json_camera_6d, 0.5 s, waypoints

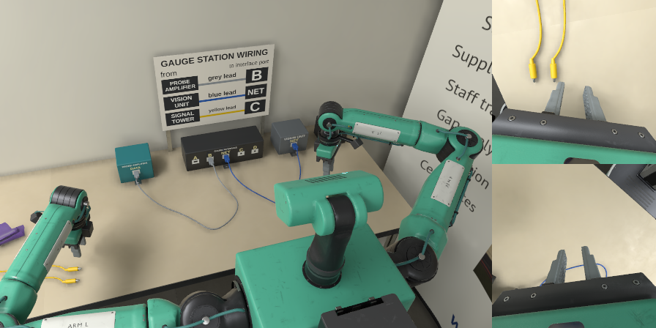R 269 22 1347, 10 78 62, -45 59 -67, 26. L -487 244 1208, -15 72 68, 4 -68 73, 32. Base. Camera 1927, 3 -74 -67
{"right": {"position": [0.269, 0.022, 1.347], "rotation": [0.887, 0.215, -0.409, -0.452, 0.586, -0.672], "gripper": 0.026}, "left": {"position": [-0.487, 0.244, 1.208], "rotation": [-0.989, -0.132, -0.073, 0.037, -0.684, 0.728], "gripper": 0.032}, "base": [0.000, 0.000, 0.000]}

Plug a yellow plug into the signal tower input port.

{"right": {"position": [0.269, 0.022, 1.347], "rotation": [0.887, 0.215, -0.409, -0.452, 0.586, -0.672], "gripper": 0.026}, "left": {"position": [-0.503, 0.275, 1.181], "rotation": [-0.983, 0.004, -0.184, -0.140, -0.669, 0.730], "gripper": 0.032}, "base": [0.000, 0.000, 0.000]}
